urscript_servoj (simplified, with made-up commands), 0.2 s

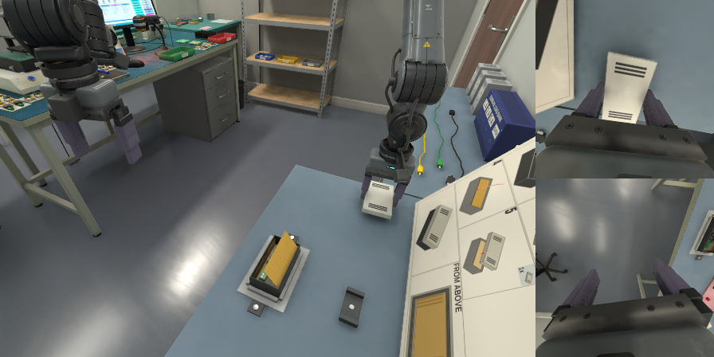R joints 30 -13 -36 80 20 -112 19, 503 48 230, 0 0 -100, 0 100 0, 94. L joints 54 77 -106 80 -38 0 -98, 297 592 30, 1 0 -100, -21 -98 0, 65. Torso joints 628. Base. Camera 849 402 493, -77 -14 -62, -18 98 1
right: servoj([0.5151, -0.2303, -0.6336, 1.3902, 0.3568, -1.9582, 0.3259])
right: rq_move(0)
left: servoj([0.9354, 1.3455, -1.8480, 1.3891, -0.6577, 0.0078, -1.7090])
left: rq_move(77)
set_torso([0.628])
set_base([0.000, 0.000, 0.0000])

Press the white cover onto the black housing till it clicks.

left: servoj([1.0109, 1.3862, -1.7990, 1.4883, -0.7821, -0.0408, -1.6809])
left: rq_move(104)
set_base([0.000, 0.000, -0.0001])
